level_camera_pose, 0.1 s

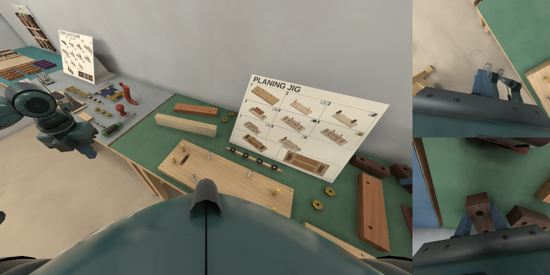R 759 491 210, 2 97 26, -100 0 9, 39. L -380 379 258, -1 100 0, 98 1 18, 0. Base. Head 0 49. Camera 510, 0 75 66, 100 0 0
R690623303502597526400500509039 L405595314499600500598501518000 B500500500 E500500

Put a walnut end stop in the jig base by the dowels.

R690614303502597526400500509030
